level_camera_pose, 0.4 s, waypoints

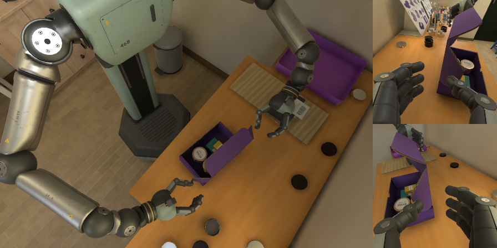R 24 778 57, 83 40 39, 42 0 -91, 37, tips 0 -28 145, 23 26 146, 0 26 146, -23 26 146. L 299 779 282, -53 41 -74, -81 -1 58, 37, tips 0 29 145, 23 -26 147, 0 -26 147, -23 -26 147. Base. Camera 957, 0 93 36, 100 0 0
R506694264583540539542500409037t500500500i500500500m500500500r500500500 L575695321447541426419499558037t500500500i500500500m500500500r500500500 B500500500

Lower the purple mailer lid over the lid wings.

R512693269574535557562498421037t500499500 L569693316430535438434502575037
